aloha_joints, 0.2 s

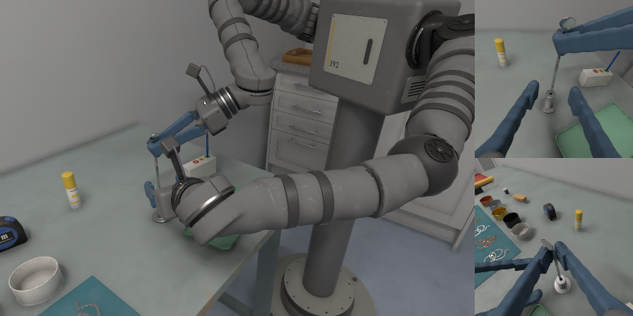R joints 109 -2 -126 94 -158 93 96, 668 12 191, 84 -21 -50, -24 -97 0, 4. L joints 63 27 -59 52 -79 85 -109, 671 72 128, 0 -91 -41, -100 0 0, 50. Camera 807 587 491, -45 -75 -49, -87 50 3
[1.098, 0.470, -1.036, 0.910, -1.375, 1.489, -1.897, 0.41, 1.908, -0.028, -2.198, 1.633, -2.765, 1.617, 1.683, 0.03]

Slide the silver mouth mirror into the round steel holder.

[1.097, 0.470, -1.037, 0.912, -1.375, 1.487, -1.896, 0.41, 1.907, -0.028, -2.199, 1.633, -2.766, 1.617, 1.684, 0.00]
